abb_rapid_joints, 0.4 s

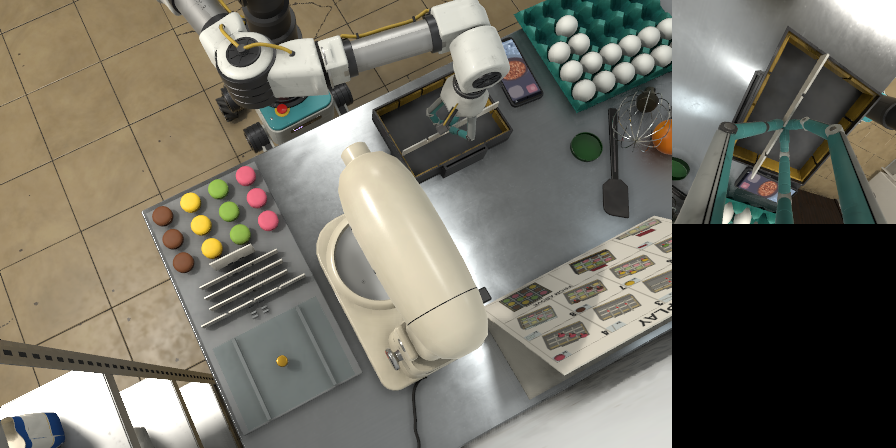R joints 104 0 -87 75 103 -94 -102, 593 159 69, -8 4 -100, -100 3 8, 0, tips 0 -7 198, 4 3 199, -4 3 199. Torso joints 283. Base. Camera 966 -275 1189, -26 11 -96, 48 87 -3
MoveAbsJ [104.3,0.2,-87.2,75.4,102.6,-93.8,-102.1], vmax, fine, tool0;
g_MoveTo 0.0;
Set_thumb [0.0,-6.9,198.4];
Set_index [3.8,3.2,198.7];
Set_middle [-4.0,3.3,199.0];
Set_torso [282.6];
Set_base [0.0,0.0,0.0];

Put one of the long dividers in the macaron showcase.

MoveAbsJ [104.0,-1.1,-87.9,73.8,102.3,-94.7,-102.4], vmax, fine, tool0;
g_MoveTo 22.5;
Set_thumb [0.0,11.0,190.8];
Set_index [-17.8,-10.4,186.8];
Set_middle [18.7,-10.4,186.9];
Set_base [0.1,0.0,0.0];
